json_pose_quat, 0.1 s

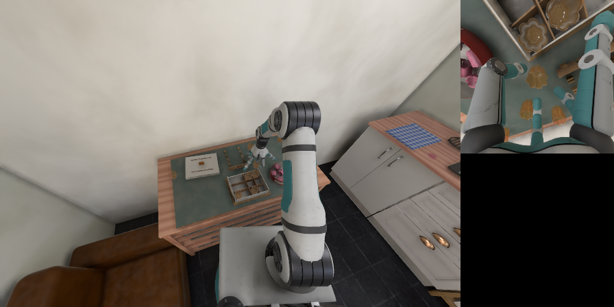R 625 -14 83, 0 0 -100, 95 32 0, 65, tips 0 -41 147, 109 -35 133, 24 33 147, -24 33 147, -111 -36 131. Base. Camera 20 184 899, 64 -2 -77, -3 -100 0
{"arm": {"position": [0.625, -0.014, 0.083], "rotation": [0.001, 0.582, 0.813, 0.000], "gripper": 0.065, "thumb": [0.000, -0.041, 0.147], "index": [0.109, -0.035, 0.133], "middle": [0.024, 0.033, 0.147], "ring": [-0.024, 0.033, 0.147], "little": [-0.111, -0.036, 0.131]}, "base": [0.000, 0.000, 0.000]}

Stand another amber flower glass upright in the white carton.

{"arm": {"position": [0.625, -0.015, 0.071], "gripper": 0.051, "thumb": [0.000, -0.033, 0.147], "index": [0.112, -0.036, 0.129], "middle": [0.019, 0.026, 0.147], "ring": [-0.019, 0.026, 0.147], "little": [-0.113, -0.037, 0.129]}}
